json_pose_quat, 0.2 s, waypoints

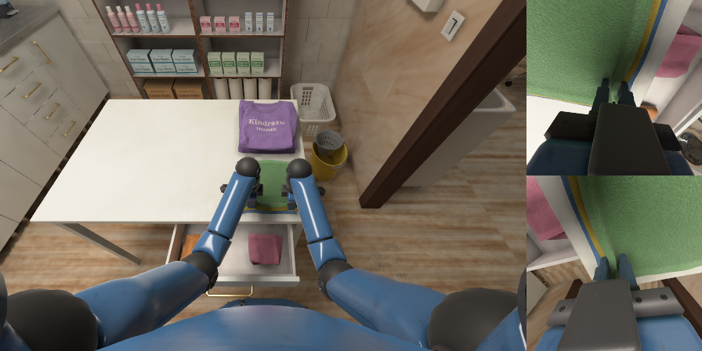R 509 -113 822, 0 0 -100, 100 -7 0, 21. L 515 45 822, 0 0 -100, -100 0 0, 21. Base. Head 0 55. Camera 101 0 1598, 57 0 -82, 0 -100 0
{"right": {"position": [0.509, -0.113, 0.822], "rotation": [0.001, 0.731, 0.682, 0.001], "gripper": 0.021}, "left": {"position": [0.515, 0.045, 0.822], "rotation": [0.000, -0.708, 0.706, -0.003], "gripper": 0.021}, "base": [0.000, 0.000, 0.000], "head": [-0.002, 0.960]}

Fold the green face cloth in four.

{"right": {"position": [0.510, -0.113, 0.822], "rotation": [0.001, 0.732, 0.682, 0.000], "gripper": 0.017}, "left": {"position": [0.515, 0.046, 0.822], "rotation": [0.000, -0.708, 0.706, 0.003], "gripper": 0.017}}
